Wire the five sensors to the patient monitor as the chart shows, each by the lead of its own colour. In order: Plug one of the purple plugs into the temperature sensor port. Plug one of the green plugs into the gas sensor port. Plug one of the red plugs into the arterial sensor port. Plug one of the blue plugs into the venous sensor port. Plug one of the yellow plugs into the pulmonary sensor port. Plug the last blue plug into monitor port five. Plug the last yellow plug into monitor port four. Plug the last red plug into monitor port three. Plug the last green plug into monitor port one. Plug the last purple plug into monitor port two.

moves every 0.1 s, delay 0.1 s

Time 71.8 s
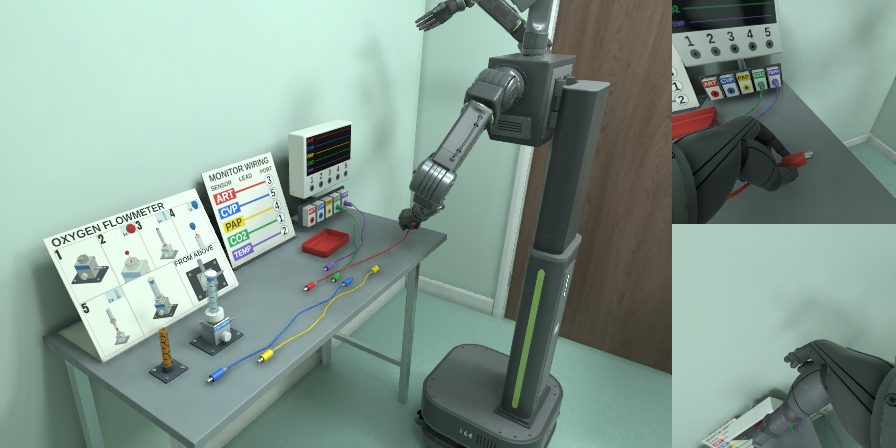C523 R581505738422534447461540583081t513490603i518589604m503590605r489590602l476588586e685527738 L566668640528583548586500449004t513472604i513447605m506463557r491466552l482467547e560596543

L453476500500466499500m500500498r500500498l501499498
L448484500499465499500
L445493501499464500500m500500498r500499498l500499498
L443499502499464500500e501517522
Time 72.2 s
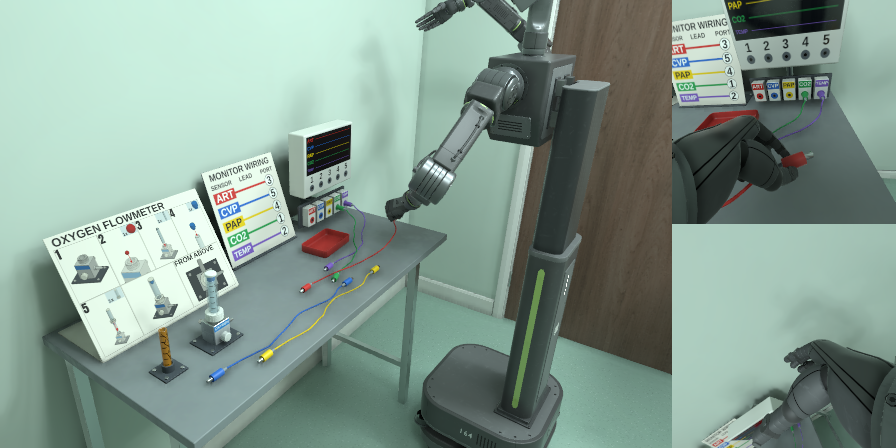C523 R581505738422534447461540583081t513490603i518589604m503590605r489590602l476588586e685527738 L552661641512583554598498481004t513472604i513448605m506463555r492466550l482466545e560596543

L441502502500464500500e500518527
L441503502500464500500m500499498r500499499l500499499e499518532
L440504502499464500500
L441504502499464499500
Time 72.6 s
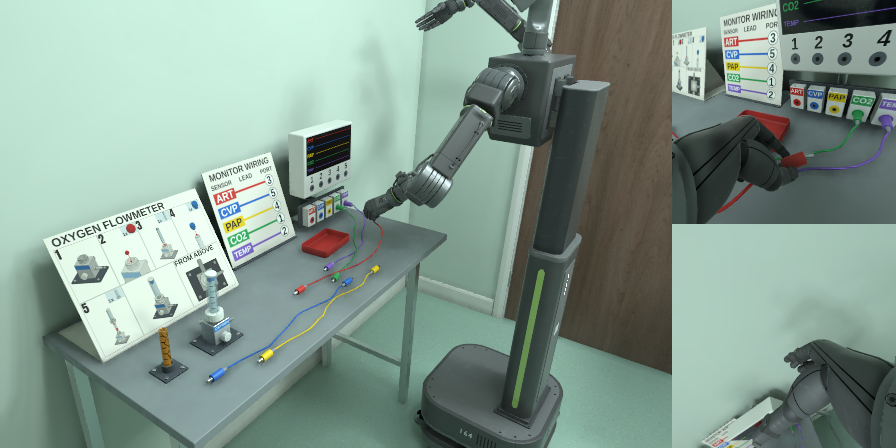C523 R581505738422534447461540583081t513490603i518589604m503590605r489590602l476588586e685527738 L529661642488583554596497526005t513472604i513448605m506462553r492465548l482465543e560601551

L441504503499464499500
L442504503499465499500
L446507505499468500500e494510554
L451510506499472500500
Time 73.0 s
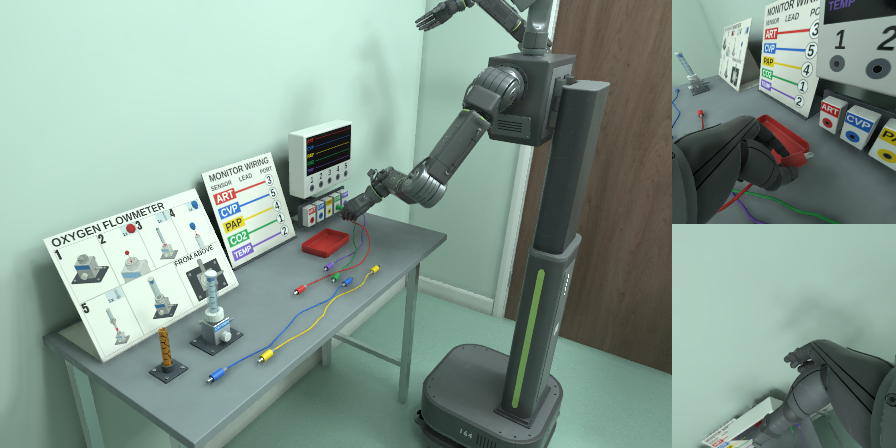C523 R581505738422534447461540583081t513490603i518589604m503590605r489590602l476588586e685527738 L508663643469584544578497562005t513472604i513448605m506462552r492465548l482465543e560607565

L461513508500479500500
L469515509500485500500
L478516510500491500500
L484513509500494500500
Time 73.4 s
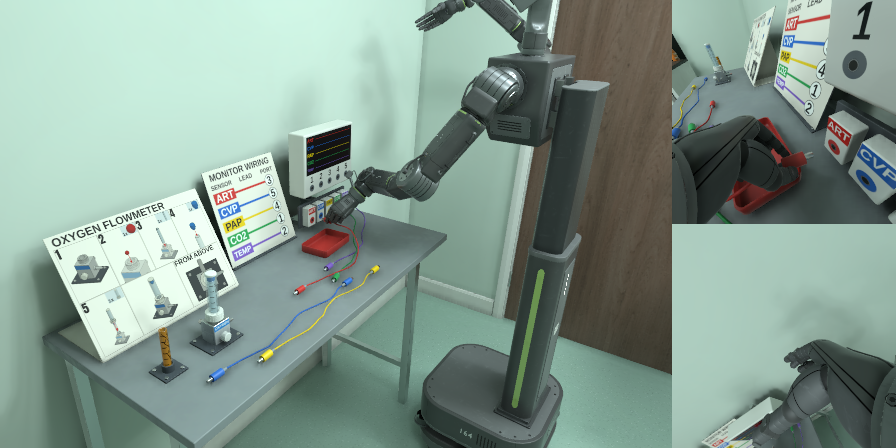C523 R581505738422534447461540583081t513490603i518589604m503590605r489590602l476588586e685527738 L495667645460585535561496579005t513472604i513448605m506462552r492465548l482465543e558609581

L490508507
L493504504
L495501503
L496501501
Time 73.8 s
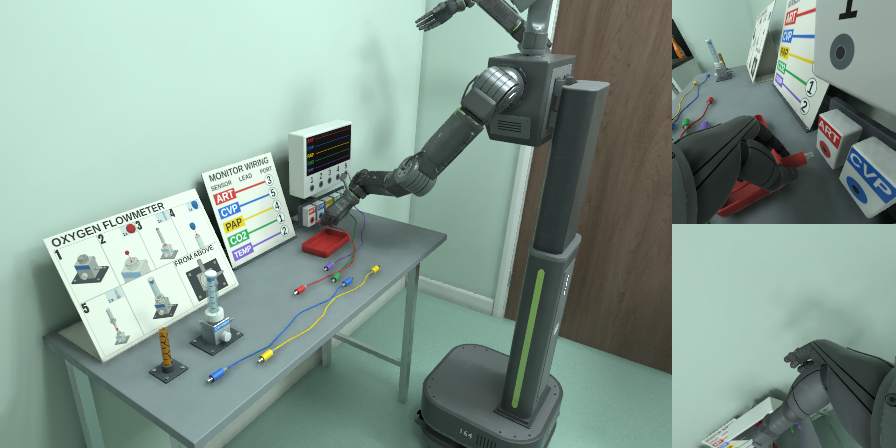C523 R581505738422534447461540583081t513490603i518589604m503590605r489590602l476588586e685527738 L491670648458585533558496581005t513472604i513448605m506462552r492465548l482465543e558608589

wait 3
L500499499
hold
hold
L500499499
hold
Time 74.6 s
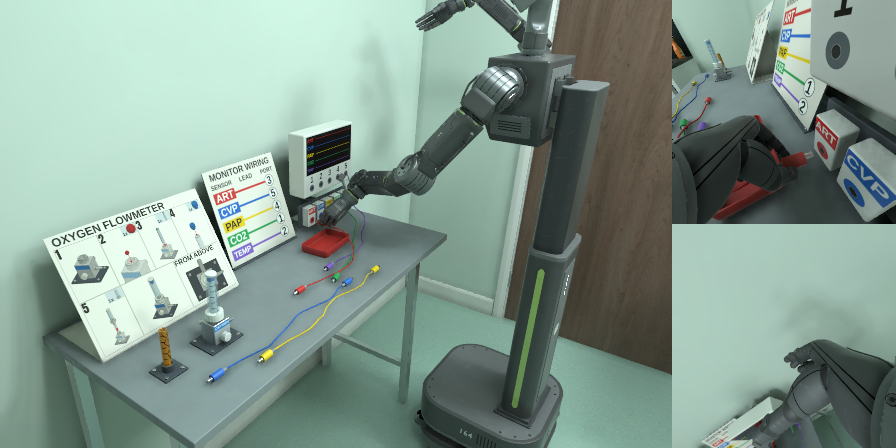C523 R581505738422534447461540583081t513490603i518589604m503590605r489590602l476588586e685527738 L490670648458585533558497581005t513472604i513448605m506462552r492465548l482465543e557608591

L500499499
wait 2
L499499500
L498499501500499501500
L497498502
L496498503
L495499504500499500500
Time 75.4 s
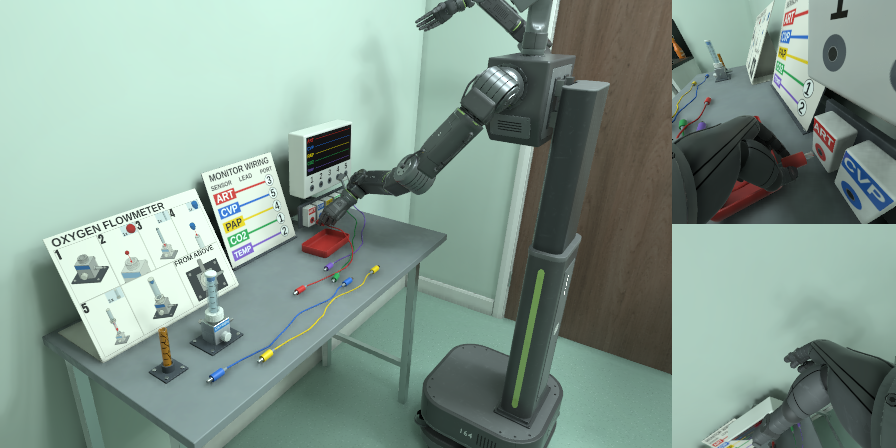C523 R581505738422534447461540583081t513490603i518589604m503590605r489590602l476588586e685527738 L489670649458584533558497582005t513472604i513448605m506462552r492465548l482465543e557607592

L495499504t502487495r500499499
L495499503
L496499502
L497499501
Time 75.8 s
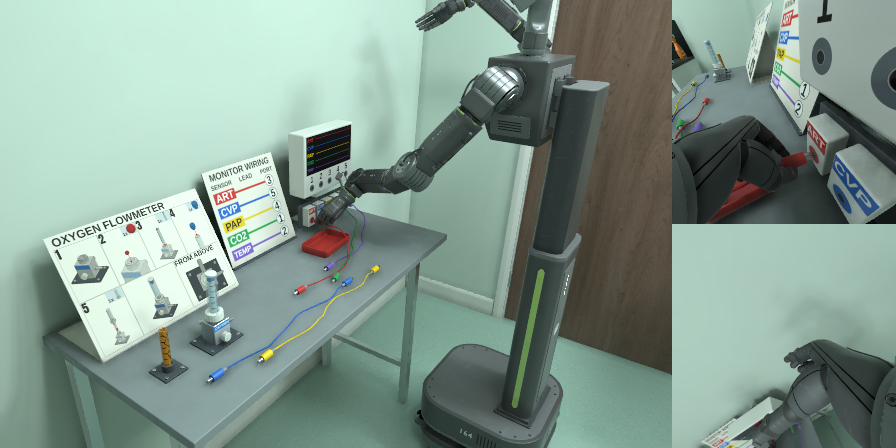C523 R581505738422534447461540583081t513490603i518589604m503590605r489590602l476588586e685527738 L488670650457584533557497582005t513472604i513448605m506462552r492464547l482465543e557607595

L498499500501500501500
L499499500
hold
L500500500500500500500
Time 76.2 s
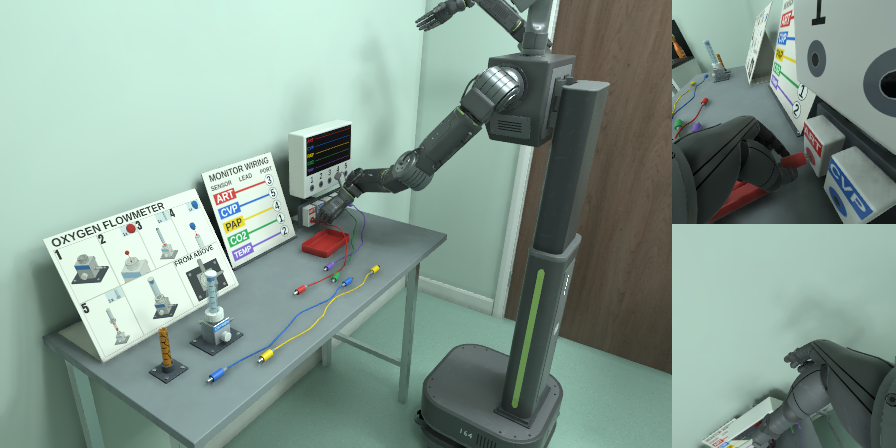C523 R581505738422534447461540583081t513490603i518589604m503590605r489590602l476588586e685527738 L487670651457584533557497582005t512472604i513448605m506462552r492464547l482465543e557606596

hold
hold
L500499499
Lt504480493i504520492m500500501
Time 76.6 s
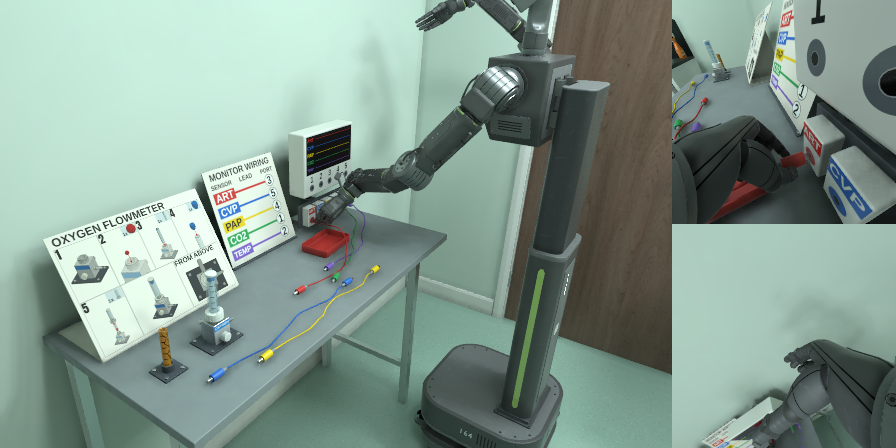C523 R581505738422534447461540583081t513490603i518589604m503590605r489590602l476588586e685527738 L487670651457584533557497582005t512472604i513448605m506462552r492464547l482465543e557606596

L499499500t504477490i504524489
L499499501t504477490i502525488
L499499503
L498499504m500500499
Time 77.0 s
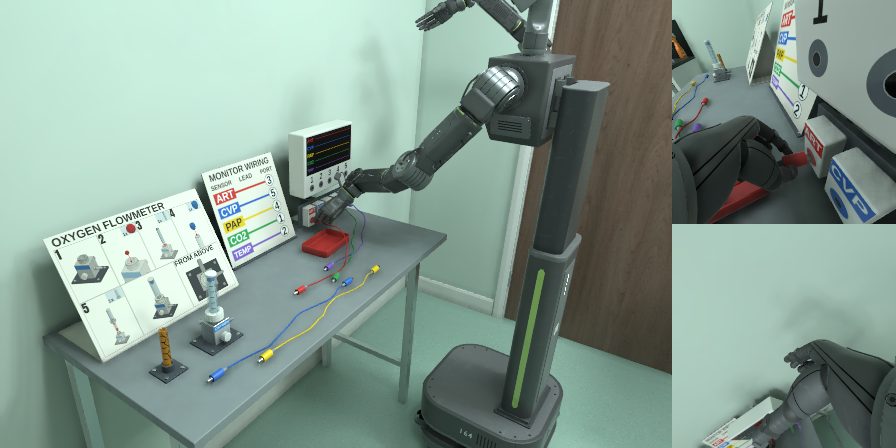C523 R581505738422534447461540583081t513490603i518589604m503590605r489590602l476588586e685527738 L487670651457584533557497582004t513471604i516448605m506462553r492464547l482465543e557606596

L497499503
L496499503
L496499502
L497499503
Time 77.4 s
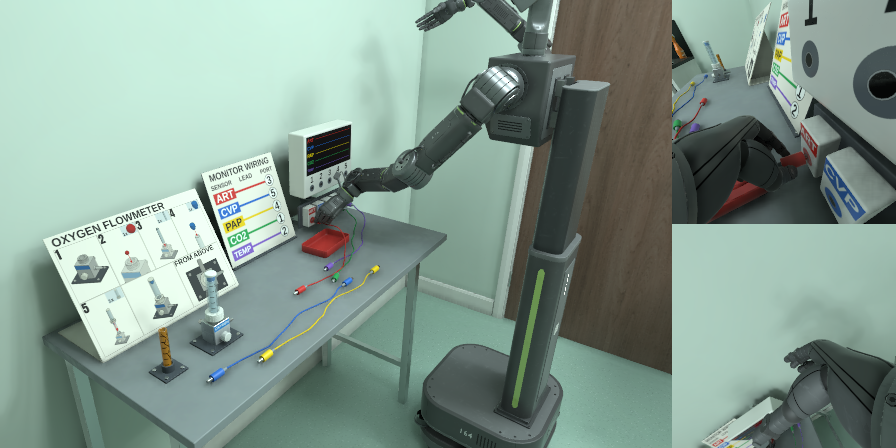C523 R581505738422534447461540583081t513490603i518589604m503590605r489590602l476588586e685527738 L486670652457584533557497582004t512471604i513448605m506462552r492464547l482465543e557606598

L497499503
hold
Lt507477490
hold
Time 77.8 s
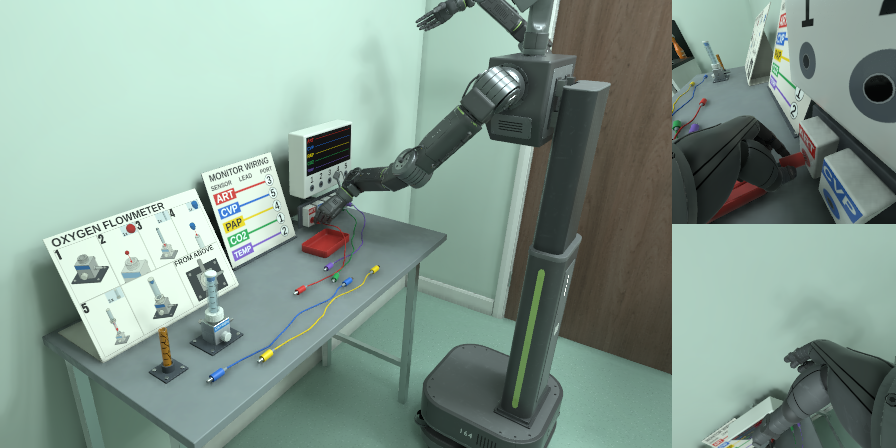C523 R581505738422534447461540583081t513490603i518589604m503590605r489590602l476588586e685527738 L485670652457584532557497582003t511471604i513448605m506462552r492464547l482465543e556605599

hold
L499499501t504488496i502513496
Lt499500500i500501500
Lt500501500i500499500
L500500500t500501500i500499500
Lt501502500i500499500
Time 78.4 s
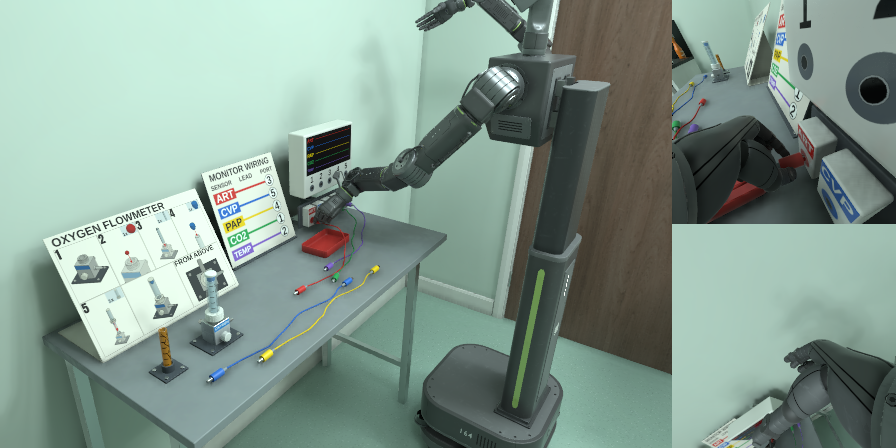C523 R581505738422534447461540583081t513490603i518589604m503590605r489590602l476588586e685527738 L485670652457584533557497582006t510472604i513445605m506462552r492464547l482465543e556605599

Lt501503500i501498500
L504500496500500499500
L506501494499500498500
L508502492498501497500t500503500m500501504r500501503l500502502
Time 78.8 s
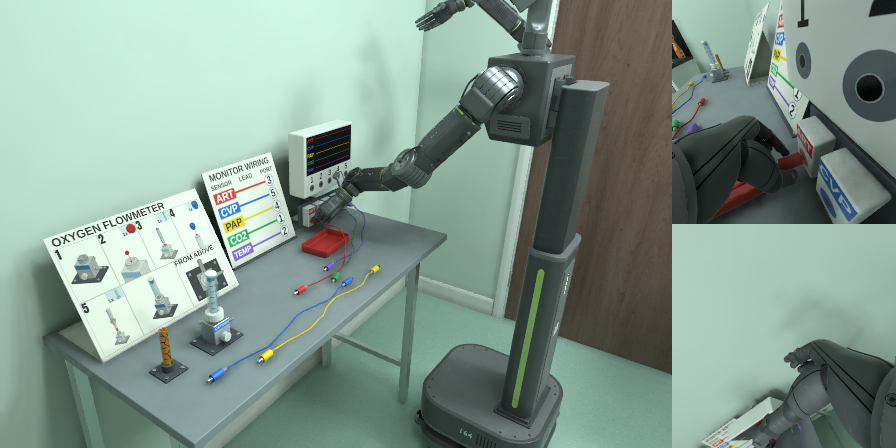C523 R581505738422534447461540583081t513490603i518589604m503590605r489590602l476588586e685527738 L485670652457584533557497582010t511475604i513443605m506462552r492464547l482465543e556605598

L510503491498501497500t500503500i499500500m500501505l500501502
L511504489497501496500t501502501m500500505r500502506l500502505
L511504489497501496500m499500505r500500503l500500503
L510503491t501501500m500500502r500500503l500500502
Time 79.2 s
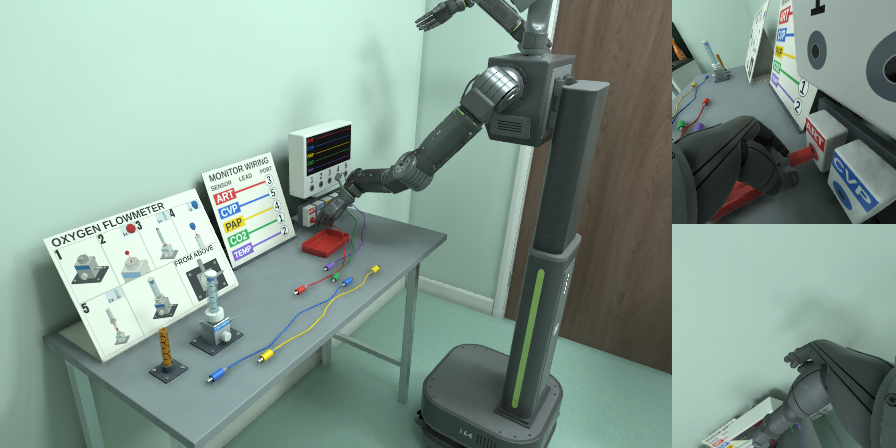C523 R581505738422534447461540583081t513490603i518589604m503590605r489590602l476588586e685527738 L488671650460586531557497582012t512478604i513443605m506463557r492465551l482466545e557607595

L507502494499501498500m500500502r500500502l500500501e498499494
L504501496m500500502r500501503l501501503
hold
hold
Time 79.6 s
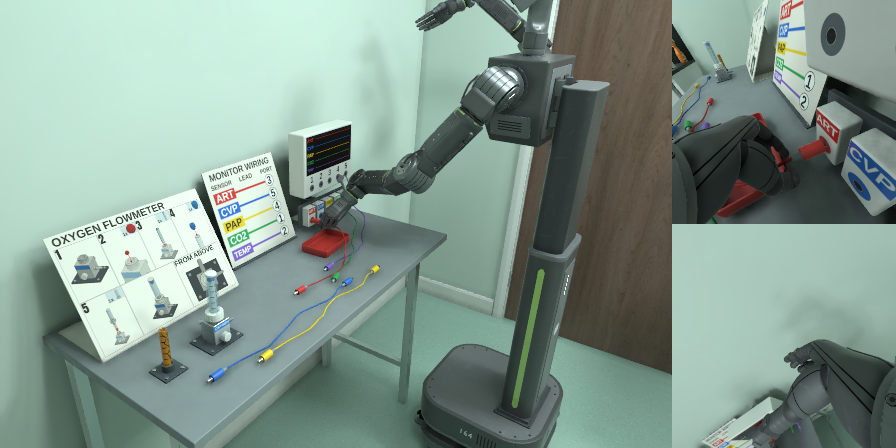C523 R581505738422534447461540583081t513490603i518589604m503590605r489590602l476588586e685527738 L491672648463588530558497581013t512478604i513443605m506463560r492466554l482467548e557607593

Lm500500501
hold
Lm500500501
Lt500496500i500505500
hold
Lt500496500i500506500
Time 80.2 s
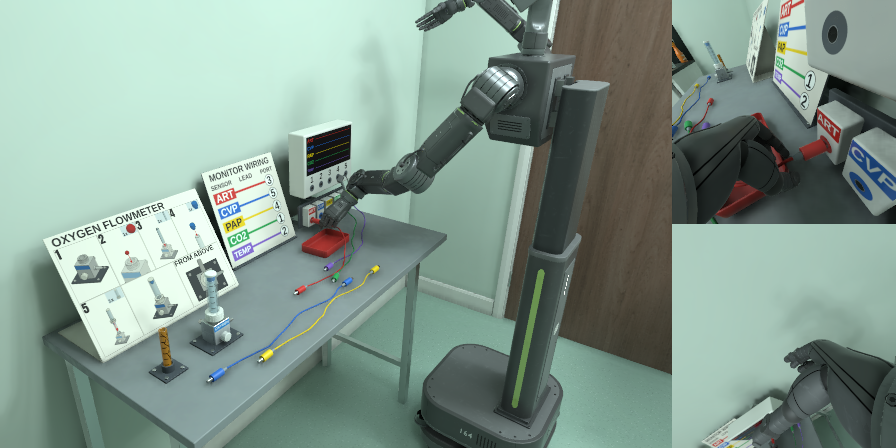C523 R581505738422534447461540583081t513490603i518589604m503590605r489590602l476588586e685527738 L491672647463588530558497581012t512478604i513444606m505463562r492466555l482467550e557607592

Lt500496500i501506500
Li501506500
Lt500496500i501506500
Lt500496500i501506499
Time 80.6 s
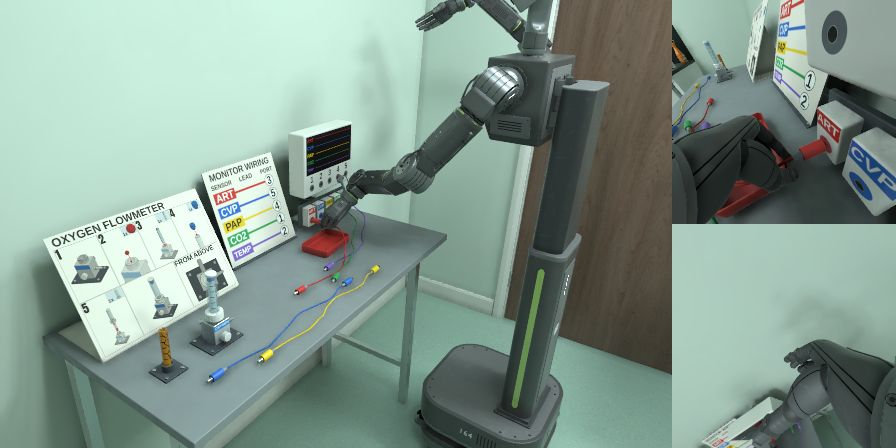C523 R581505738422534447461540583081t513490603i518589604m503590605r489590602l476588586e685527738 L491672647463588530558497581002t513472604i514452606m505463562r492466555l482467550e557607592

Lt500496500i501505499
Lt500496500i500504499
Lt500496500i500504499
Lt500496500
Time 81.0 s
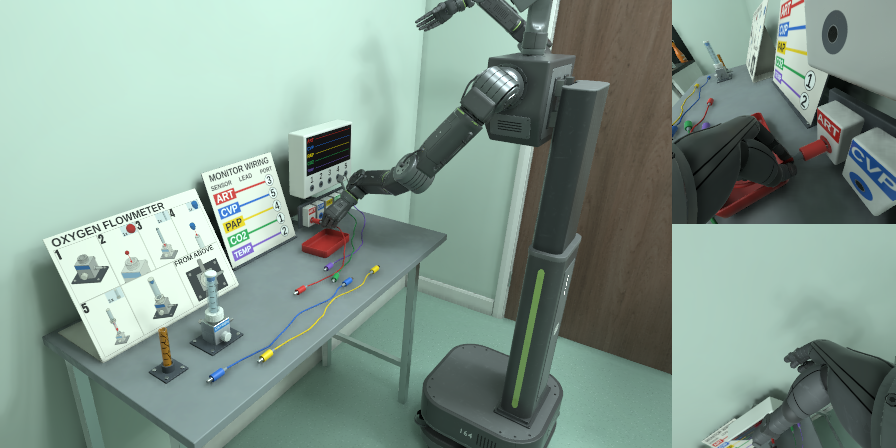C523 R581505738422534447461540583081t513490603i518589604m503590605r489590602l476588586e685527738 L491672647463588530558497581000t513468604i514457605m505463562r492466555l482467550e557607592

Lt500495500i501504499
Lt500495500
L500499499t500494500
Lt500492498
